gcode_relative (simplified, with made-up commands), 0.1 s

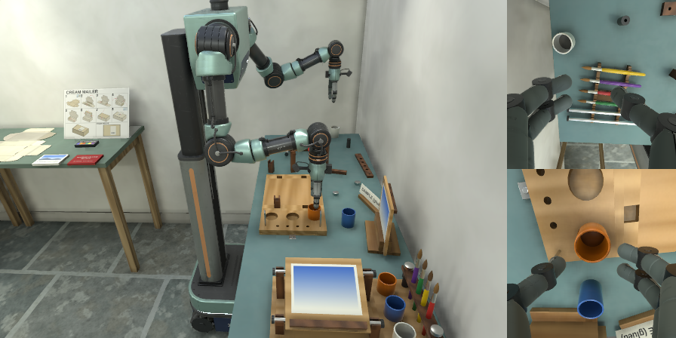R 382 -294 101, -1 -1 -100, 6 100 -1, 53, tips 0 -36 145, 12 34 146, -12 35 147. L 505 397 243, 0 0 -100, 0 -100 0, 40, tips 0 29 146, 12 -28 147, -12 -28 147. Base. Camera 302 -1288 767, -12 87 -48, 99 10 -6

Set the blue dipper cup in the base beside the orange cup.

T1 G91 G1 X16.6 Y-2.4 Z10.6 A0.0 B0.0 C0.0 S54.4
T1 M100 (thumb) 0.0 -1.0 0.0
T2 G91 G1 X0.0 Y0.0 Z0.0 A0.0 B0.0 C0.0 S39.9
